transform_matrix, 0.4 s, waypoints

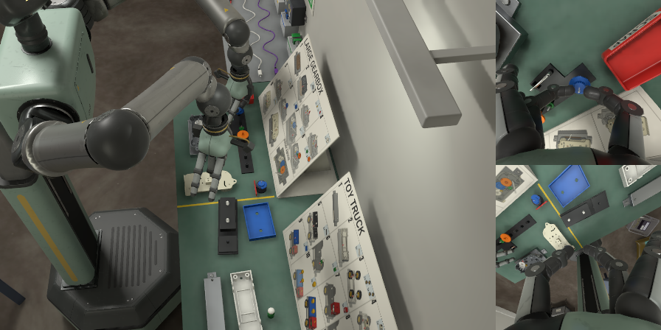R 446 -192 238, -1 -3 -100, -43 -90 3, 14, tips 0 -16 145, 23 102 130, 0 15 146, -23 102 129. L 530 193 32, -4 -4 -100, 70 71 -5, 11, tips 0 16 129, 23 -91 138, 0 -12 131, -23 -93 137. Base. Camera 445 -957 1251, 6 60 -80, 99 -10 0
right matrix: 0.901 -0.435 -0.007 0.446 -0.435 -0.900 -0.032 -0.192 0.008 0.032 -0.999 0.238; gripper: 0.014; thumb: 0.000 -0.016 0.145; index: 0.023 0.102 0.130; middle: 0.000 0.015 0.146; ring: -0.023 0.102 0.129
left matrix: -0.714 0.699 -0.037 0.530 0.700 0.713 -0.039 0.193 -0.001 -0.054 -0.999 0.032; gripper: 0.011; thumb: 0.000 0.016 0.129; index: 0.023 -0.091 0.138; middle: 0.000 -0.012 0.131; ring: -0.023 -0.093 0.137
base: 0.000 0.000 0.000

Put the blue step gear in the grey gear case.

right matrix: 0.999 0.039 0.008 0.452 0.039 -0.999 -0.032 -0.176 0.006 0.033 -0.999 0.230; thumb: 0.000 -0.016 0.144
left matrix: -0.714 0.699 -0.037 0.529 0.700 0.713 -0.039 0.193 -0.001 -0.054 -0.999 0.055; gripper: 0.000; thumb: 0.000 0.014 0.128; index: 0.023 -0.090 0.138; middle: 0.000 -0.010 0.129; ring: -0.023 -0.090 0.138
